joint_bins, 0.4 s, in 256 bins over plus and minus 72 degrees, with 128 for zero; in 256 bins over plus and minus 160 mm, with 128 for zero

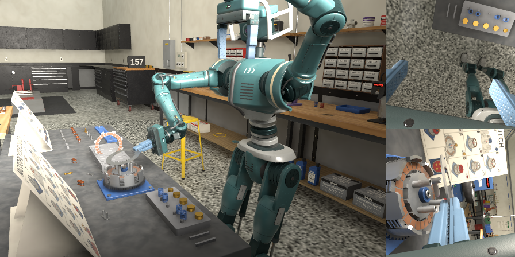R joints 87 19 -123 104 -11 -70 30, 564 -10 1011, 94 26 -22, 21 6 98, 1. L joints -22 137 35 67 130 -108 8, 435 408 1361, 0 0 -100, 0 -100 0, 110. Torso joints 475. Base. Camera 878 1043 1355, -45 -86 -23, -89 46 1

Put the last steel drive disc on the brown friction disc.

126 128 127 126 124 128 130 1 128 128 128 128 128 128 128 255 128 128 128 128
